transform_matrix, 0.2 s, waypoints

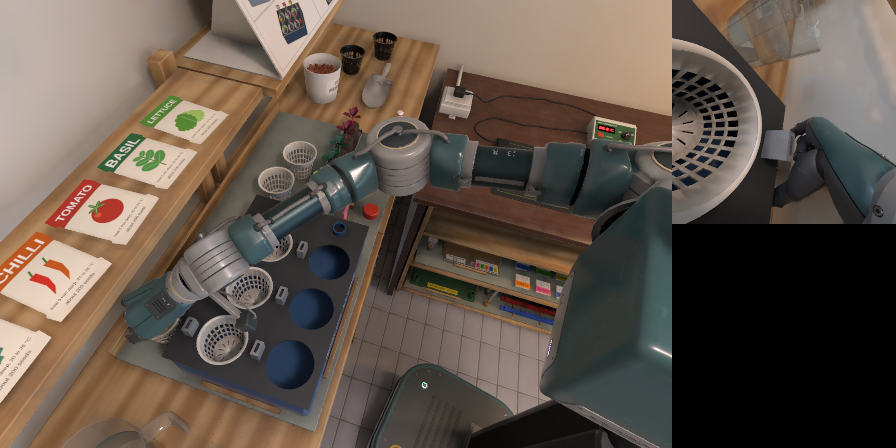R 657 237 78, 53 -12 -84, 21 98 0, 60, tips 15 -5 125, 15 97 125, 6 44 74, -10 40 66, -21 40 60. Base. Camera 277 320 731, 26 -53 -81, -87 -50 5
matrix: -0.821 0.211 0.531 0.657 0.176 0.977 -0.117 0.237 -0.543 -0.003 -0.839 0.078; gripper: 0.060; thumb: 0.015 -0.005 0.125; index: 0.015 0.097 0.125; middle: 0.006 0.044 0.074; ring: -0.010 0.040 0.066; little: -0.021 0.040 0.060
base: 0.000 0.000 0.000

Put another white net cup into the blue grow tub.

matrix: -0.821 0.211 0.531 0.657 0.176 0.977 -0.117 0.237 -0.544 -0.003 -0.839 0.079; gripper: 0.047; thumb: 0.015 0.005 0.125; index: 0.015 0.088 0.125; little: -0.022 0.039 0.059
